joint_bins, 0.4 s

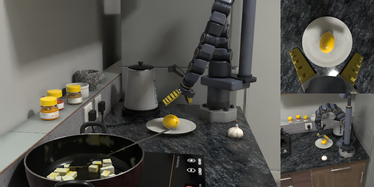R joints -28 12 -12 35 156 -6 153, 274 26 1012, 10 -50 -86, -100 -4 -9, 88. Camera 1143 987 1360, -57 -79 -23, -81 59 0

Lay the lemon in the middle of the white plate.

done
